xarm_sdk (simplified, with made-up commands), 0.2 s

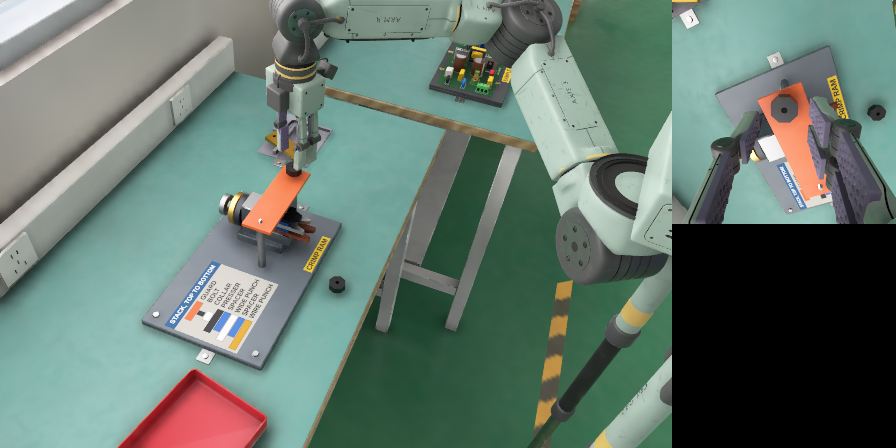R 739 -5 181, 1 0 -100, -96 29 -1, 43. Base. Camera 344 685 806, 28 -64 -71, -89 -46 6
arm.set_servo_cartesian([738.9, -5.5, 180.5, -179.7, 0.1, -106.9])
arm.set_gripper_position(305)
base.move(0.0, 0.0, 0.0)

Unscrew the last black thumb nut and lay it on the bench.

arm.set_servo_cartesian([738.9, -5.5, 179.5, -179.7, 0.1, -106.4])
arm.set_gripper_position(270)
